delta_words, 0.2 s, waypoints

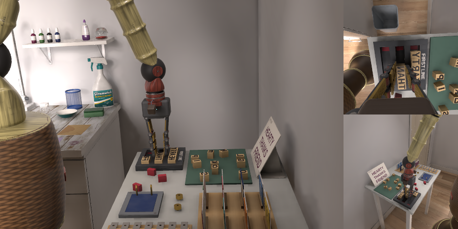R -71 507 1396, 1 100 0, 100 -1 -10, 27. Base. Camera 550, -2 27 96, 100 6 0

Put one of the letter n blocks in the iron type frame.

R right 0 open 4 B500500500
